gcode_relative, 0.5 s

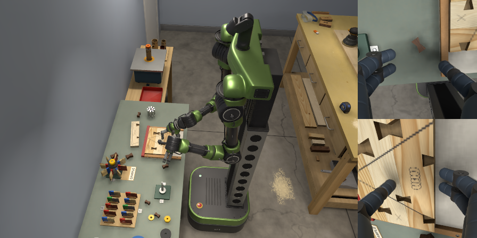R 395 -14 44, 28 -1 -96, -96 1 -28, 62, tips 0 -40 146, 12 39 147, -12 39 147. L 378 187 129, 22 -3 -97, -18 -98 -1, 62, tips 0 40 145, 12 -39 146, -12 -39 146. Base. Camera 252 1235 1575, 4 -68 -73, -100 -7 1

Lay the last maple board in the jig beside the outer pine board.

T1 G91 G1 X-0.5 Y0.3 Z10.7 A0.0 B0.0 C0.0 S62.1
T2 G91 G1 X0.1 Y-0.7 Z10.4 A0.0 B0.0 C0.0 S61.5
